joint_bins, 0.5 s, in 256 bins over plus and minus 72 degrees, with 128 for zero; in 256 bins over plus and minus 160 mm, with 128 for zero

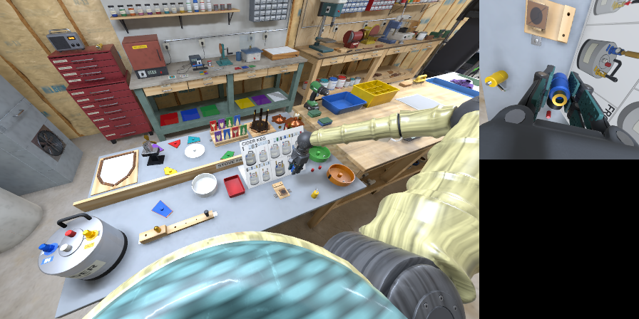R joints 127 71 18 111 -93 -52 -55, 571 -547 109, 1 0 -100, 100 -3 1, 27. Torso joints 814. Base. Head -20 48. Camera 124 -45 861, 63 -22 -75, -34 -94 -1

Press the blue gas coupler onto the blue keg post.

124 112 137 140 129 128 175 2 128 128 128 128 128 128
